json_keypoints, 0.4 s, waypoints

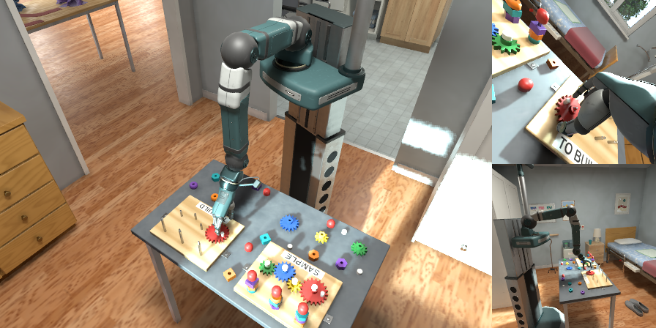R 500 201 66, 0 0 -100, 92 39 0, 41, tips 15 8 124, 15 86 125, 7 44 74. Base. Camera 852 863 1020, -42 -61 -67, -82 57 -2
{"arm": {"points": [500.2, 201.9, 185.6, 471.6, 189.4, 65.8, 528.1, 213.4, 65.5], "thumb": [15.1, 8.2, 124.2], "index": [15.4, 85.7, 125.4], "middle": [6.5, 43.7, 74.3]}, "base": [0.0, 0.0, 0.000]}

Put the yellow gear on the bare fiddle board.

{"arm": {"points": [493.2, 205.7, 194.0, 468.1, 195.4, 74.0, 517.8, 217.0, 74.0], "thumb": [15.1, 13.2, 124.2], "index": [15.4, 80.7, 125.4], "middle": [6.6, 43.7, 73.7]}}
